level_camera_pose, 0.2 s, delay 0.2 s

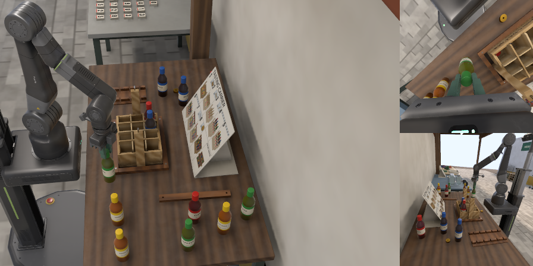R -309 1291 1161, 0 100 0, 44 1 90, 25. Base. Camera 1500, 3 71 70, 100 -4 0
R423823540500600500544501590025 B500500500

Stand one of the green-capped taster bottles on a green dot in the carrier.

R425809558500600500544500590000
